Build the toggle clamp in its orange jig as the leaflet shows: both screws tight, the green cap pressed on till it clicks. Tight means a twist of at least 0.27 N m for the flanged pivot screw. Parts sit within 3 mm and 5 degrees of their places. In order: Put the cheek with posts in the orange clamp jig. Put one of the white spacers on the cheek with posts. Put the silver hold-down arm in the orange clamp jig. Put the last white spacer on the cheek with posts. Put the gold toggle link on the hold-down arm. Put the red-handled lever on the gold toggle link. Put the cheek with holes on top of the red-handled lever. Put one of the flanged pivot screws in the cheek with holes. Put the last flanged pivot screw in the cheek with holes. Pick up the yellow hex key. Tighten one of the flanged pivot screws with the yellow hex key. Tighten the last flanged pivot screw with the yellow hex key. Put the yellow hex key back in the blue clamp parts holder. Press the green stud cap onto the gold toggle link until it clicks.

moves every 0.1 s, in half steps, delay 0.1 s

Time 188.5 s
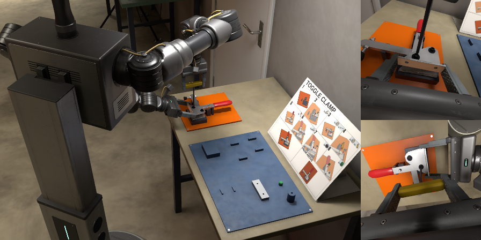C538 R509764642501600500409501459079e537667595 L509792638588541524527500404085e384753617

R500500500498392500500
R500500500500390500500
R500498500500390500500
R498498500500392500500
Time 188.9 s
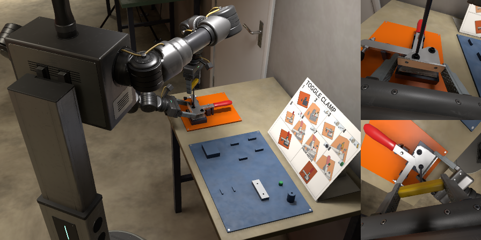C538 R510764642500600500465500406079e536664596 L509792638588541524527500404085e384753617

R498500500500390498500e487472507
R498500502500392498500
R500498500500392500500e494490504
R500498500500394500500e504502496
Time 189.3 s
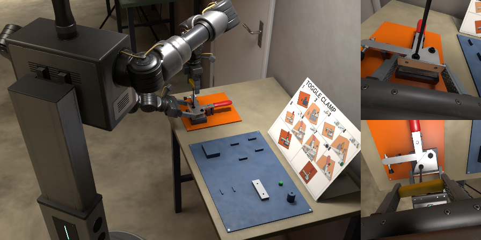C538 R509764642501600500543500410079e534660597 L509792638588541524527500404085e384754617

R500500498500392500500
R500500498500390498500e500502500
R498498502500392498500
R498500500500392500500e504510498
